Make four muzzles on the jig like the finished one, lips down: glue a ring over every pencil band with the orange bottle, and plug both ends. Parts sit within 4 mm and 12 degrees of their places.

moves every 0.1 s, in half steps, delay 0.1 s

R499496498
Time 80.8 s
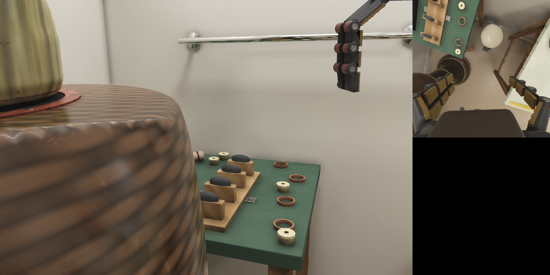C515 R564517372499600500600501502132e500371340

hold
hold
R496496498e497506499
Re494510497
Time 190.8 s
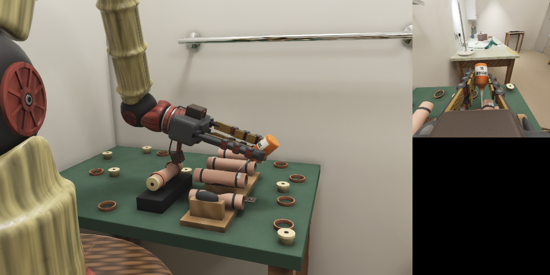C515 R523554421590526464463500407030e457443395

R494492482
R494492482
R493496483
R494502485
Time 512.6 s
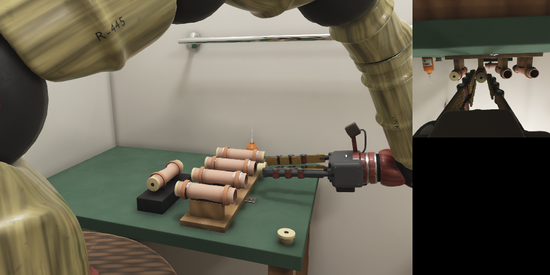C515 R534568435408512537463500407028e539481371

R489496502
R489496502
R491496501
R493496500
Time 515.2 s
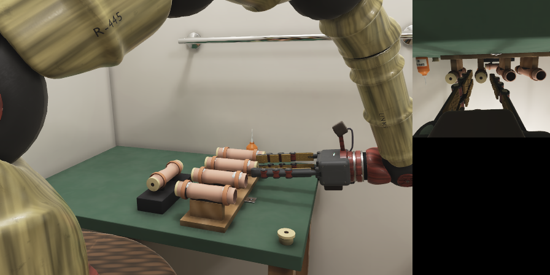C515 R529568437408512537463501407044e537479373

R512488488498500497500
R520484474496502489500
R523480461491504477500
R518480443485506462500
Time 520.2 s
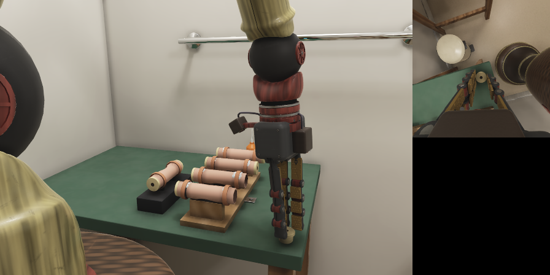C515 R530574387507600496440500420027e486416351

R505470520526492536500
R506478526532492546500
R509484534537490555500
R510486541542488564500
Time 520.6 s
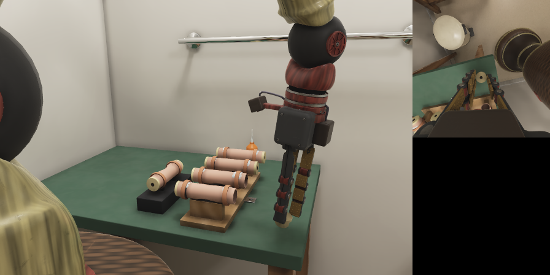C515 R531569391484598510444499417027e493416347

R510488545545488569500
R508490546544488571500
R506494545541488571500
R505496544538488568500
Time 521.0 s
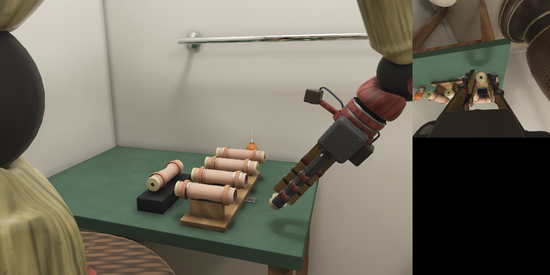C515 R533567400441574532452499412028e517432349

R500496544534490566500
R493498543531490565500
R482502541526492557500
R474506534520494542500
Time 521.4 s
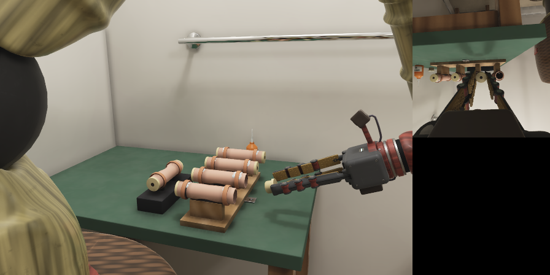C515 R534566410413531538460500408027e537460356

R472506523512498525500
R473504513504500511500
R482502506
hold
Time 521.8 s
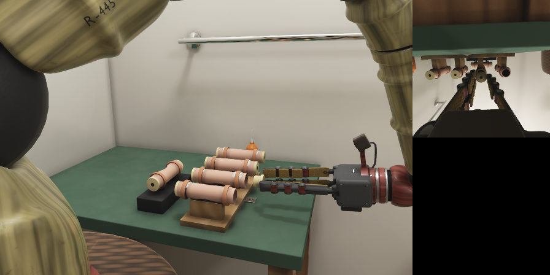C515 R529568416408509537463501407027e541474362

hold
hold
hold
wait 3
R495496499498498497500
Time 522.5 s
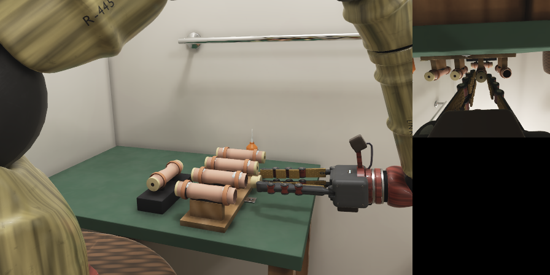C515 R529568416408509537462500407027e541474362

R493496500498498492500
R489494502
R488496503
R486496504
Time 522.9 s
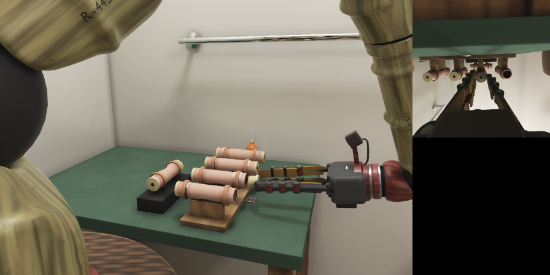C515 R527568416408513537463500407027e540472363

R488496503
R488496503
R489496502
hold
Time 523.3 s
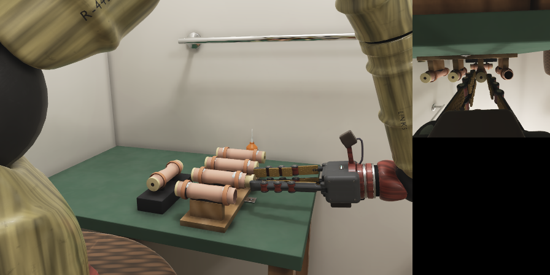C515 R526568417408513537463500407027e539471364

hold
R486496504
R478496506
R472496507
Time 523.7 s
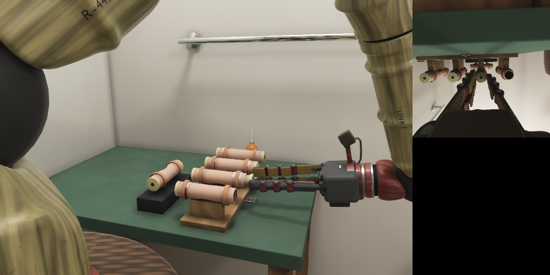C515 R525568418408513537463501407027e538471364

R467498510
R460498512
R462498511
R462498511
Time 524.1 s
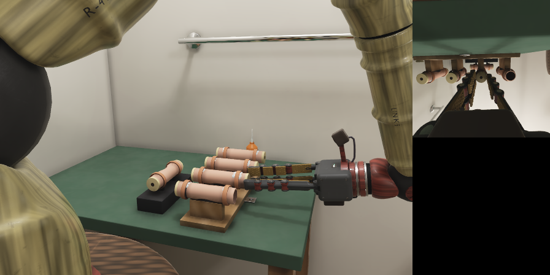C515 R523568418408514537463501407028e537469365

hold
hold
R480498505
R493496500499500503516
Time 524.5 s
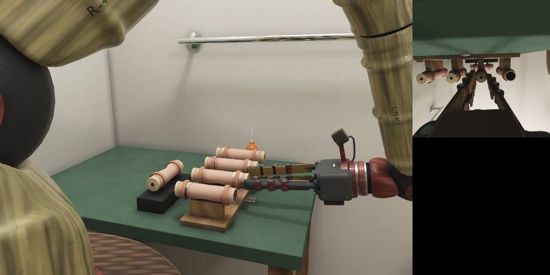C515 R523568418408514537463501407027e537469365

R496496498
hold
hold
hold
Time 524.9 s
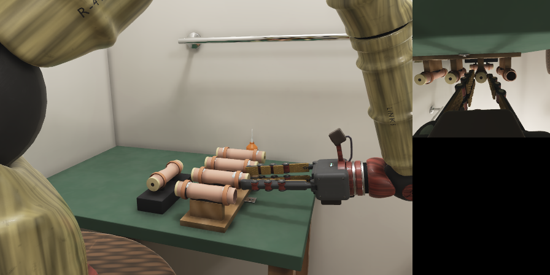C515 R521568419408513536463500407037e537469365

hold
hold
R504494495
R512486493
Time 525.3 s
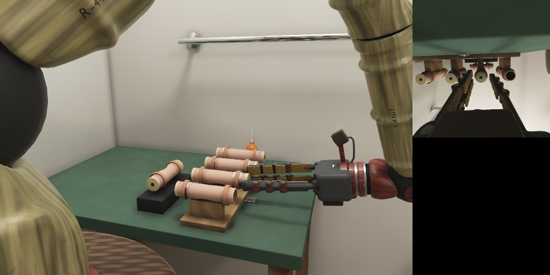C515 R522568418408513537463500407044e537470365

R521472492499496494500
R525458495496492486500
R519442505493486476500
R507434517491482468500
